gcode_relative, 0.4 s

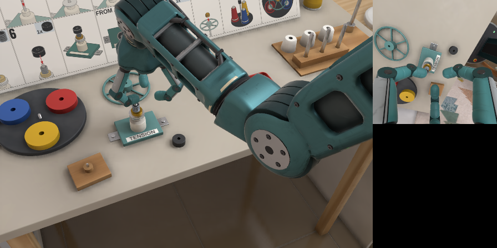R 536 140 112, 1 0 -100, -98 19 -1, 36, tips 0 -27 136, 22 13 136, -23 13 136. Camera -4 287 648, 61 -27 -74, -38 -92 1

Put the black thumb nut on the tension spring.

G91 G1 X-40.8 Y-41.2 Z-43.2 A0.0 B0.3 C-8.4 S35.4
